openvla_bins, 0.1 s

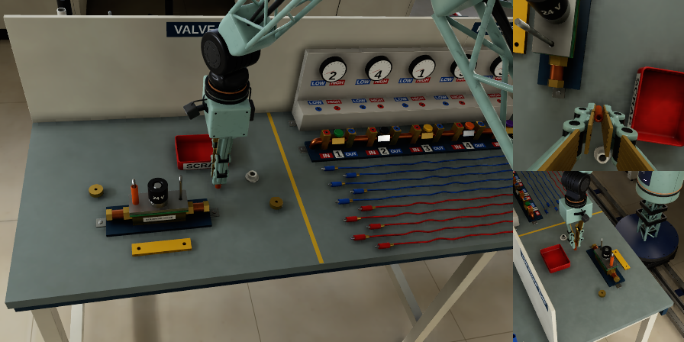R -89 4 1144, -12 69 71, -21 -72 66, 12. Camera 876, 12 -69 -71

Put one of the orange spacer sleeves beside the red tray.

128 128 128 128 128 128 43
